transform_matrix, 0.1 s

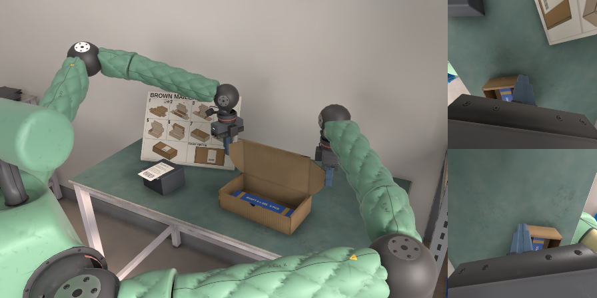R 850 -192 144, 0 0 -100, -84 -54 0, 0. L 766 179 145, 1 0 -100, 99 -12 1, 0. Camera -15 -739 770, 57 69 -45, 76 -65 -4
right matrix: 0.540 -0.841 0.005 0.850 -0.841 -0.540 -0.004 -0.192 0.006 -0.002 -1.000 0.144; gripper: 0.000
left matrix: 0.120 0.993 0.006 0.766 0.993 -0.120 0.004 0.179 0.005 0.005 -1.000 0.145; gripper: 0.000

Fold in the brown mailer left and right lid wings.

right matrix: 0.518 -0.855 0.004 0.830 -0.855 -0.518 -0.004 -0.187 0.006 -0.001 -1.000 0.146
left matrix: 0.085 0.996 0.003 0.749 0.996 -0.085 -0.004 0.166 -0.004 0.003 -1.000 0.148
